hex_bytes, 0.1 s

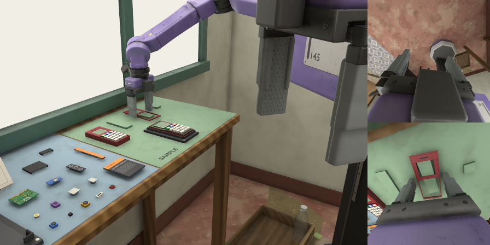R -148 412 1135, 0 100 0, 60 0 80, 70. L 103 107 270, 0 100 0, -29 0 96, 94. Base. Camera 432, 0 37 93, 100 -1 0

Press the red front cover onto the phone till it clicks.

80080080080080080040A800800800800800800000800800800
